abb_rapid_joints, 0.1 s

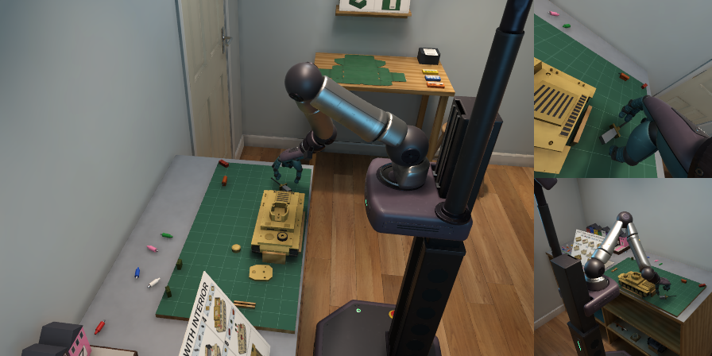R joints -5 58 -49 128 -48 -57 51, 414 -197 79, 4 0 -100, 98 -21 4, 53, tips 15 12 124, 24 81 125, 6 81 126, -10 40 66, -22 38 59. Torso joints 800. Base. Camera 291 1112 1010, 12 -81 -58, -99 -15 0
MoveAbsJ [-5.3,58.4,-49.0,127.7,-47.5,-56.9,50.8], vmax, fine, tool0;
g_MoveTo 53.2;
Set_thumb [15.0,12.5,124.3];
Set_index [23.5,80.6,125.5];
Set_middle [6.4,80.7,125.6];
Set_ring [-9.8,40.1,65.9];
Set_little [-21.5,38.4,59.2];
Set_torso [799.9];
Set_base [0.0,0.0,0.0];

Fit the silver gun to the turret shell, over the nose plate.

MoveAbsJ [-8.9,57.1,-47.8,130.0,-38.2,-49.5,55.2], vmax, fine, tool0;
g_MoveTo 53.0;
Set_thumb [15.0,12.6,124.3];
Set_index [23.5,80.7,125.4];
Set_middle [6.4,80.8,125.5];
Set_ring [-9.9,40.0,66.0];
Set_little [-20.7,38.6,59.7];
Set_base [-0.1,0.0,0.0];
